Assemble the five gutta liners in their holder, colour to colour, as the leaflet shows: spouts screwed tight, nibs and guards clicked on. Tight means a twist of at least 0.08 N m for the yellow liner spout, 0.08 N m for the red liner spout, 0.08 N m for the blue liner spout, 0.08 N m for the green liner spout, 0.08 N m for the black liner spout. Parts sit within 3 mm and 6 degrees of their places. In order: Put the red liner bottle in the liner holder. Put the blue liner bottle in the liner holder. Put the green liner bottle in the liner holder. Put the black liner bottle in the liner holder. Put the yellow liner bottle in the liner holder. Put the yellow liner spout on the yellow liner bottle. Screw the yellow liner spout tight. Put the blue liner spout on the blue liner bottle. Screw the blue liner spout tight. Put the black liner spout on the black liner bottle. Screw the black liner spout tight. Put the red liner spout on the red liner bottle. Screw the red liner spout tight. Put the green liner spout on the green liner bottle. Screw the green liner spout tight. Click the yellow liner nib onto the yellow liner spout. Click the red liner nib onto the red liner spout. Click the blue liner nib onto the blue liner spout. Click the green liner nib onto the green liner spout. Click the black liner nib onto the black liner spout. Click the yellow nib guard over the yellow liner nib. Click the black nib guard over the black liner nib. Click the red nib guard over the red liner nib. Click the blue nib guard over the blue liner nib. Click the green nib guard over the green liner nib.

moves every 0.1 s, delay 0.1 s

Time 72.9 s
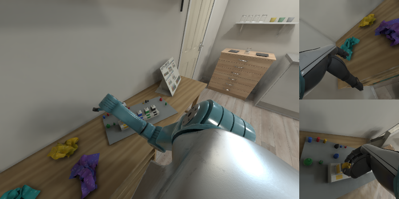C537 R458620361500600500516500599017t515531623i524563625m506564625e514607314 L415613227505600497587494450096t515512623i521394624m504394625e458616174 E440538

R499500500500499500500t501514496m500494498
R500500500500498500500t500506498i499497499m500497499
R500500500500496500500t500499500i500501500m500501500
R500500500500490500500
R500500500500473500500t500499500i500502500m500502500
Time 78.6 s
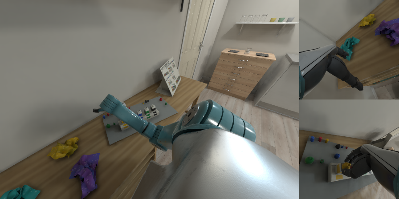C537 R458620361500600500509500600021t515529624i525565625m507565624e516607316 L415613227505600497587494450096t515512623i521394624m504394625e458616174 E440538

R501500500499445500500t500496500i500503500m500503500
R501499500499443500500t500497500i500503500
R500499501500443501500m500501500
R501499501500443501500t500499500i499501500
R501499501499444501500t500499500
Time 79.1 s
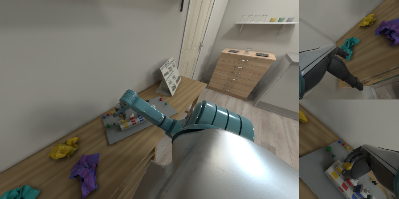C537 R458621361502600500426501568029t515525624i525569625m507569625e537604324 L415613227505600497587494450096t515512623i521394624m504394625e458616174 E440538

R500500501499444501500m500501501
R500499502499443501500t500499500e495476525
R500499502499443501500
R499499501499443501500
R499499502500444500500
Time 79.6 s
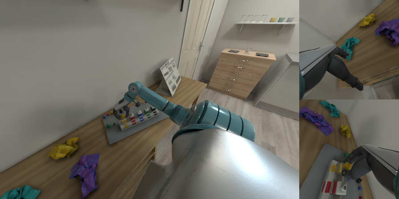C537 R458621361501600501404501473030t515524624i524570625m507570625e540592338 L415614227505600497587494450096t515512623i521394624m504394625e458616174 E440538

R499499501500444500500
R499499500500447500500t500502500i500497500m500497500
R500499500500466500500t500507500i500491500m500491500
Rt500506500i500494500m500494500e491489505
Rt500505499i500498499m500497499
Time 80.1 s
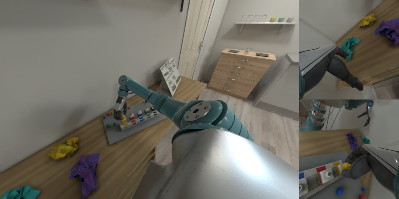C537 R458620362500600500461500408026t515526624i524567626m507567626e520581345 L415614227505600497587494450096t515512623i521394624m504394625e458616174 E440538

R500500501500502500500t501511497i499496498m500496497
R499500500500504500500t502517495i499493498m499493497e506499502
R500500500500509500500i499492498m499493497
R501500500500526500500i499492498m499492498
R501500500500543500500t501515495i498491497m500492497
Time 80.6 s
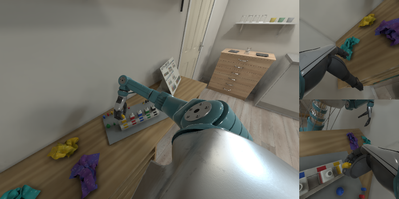C537 R458620362500600500456500410018t516531624i524564625m506564625e523579346 L415614227505600497587494450096t515512623i521394624m504394625e458616174 E440538

R501500500500552500500
R500500499500554501500t501516495m500492497
R500500499500554501500e541510488
R500500499500554501500
R500500499500554501500e519514485
